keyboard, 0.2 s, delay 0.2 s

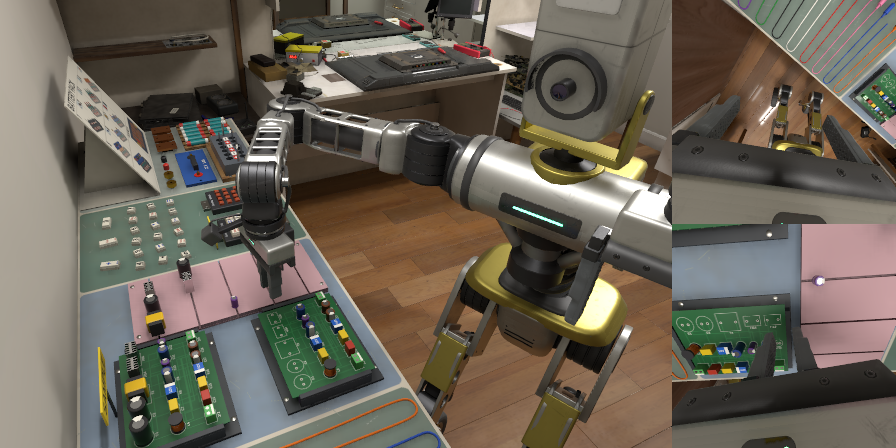R -113 566 625, 0 100 0, -55 0 84, 23. L 265 313 274, 0 100 0, -75 0 66, 110. Base. Camera 639, 0 57 82, 100 0 0

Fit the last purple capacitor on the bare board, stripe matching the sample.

R> a19 f5 w5 e22
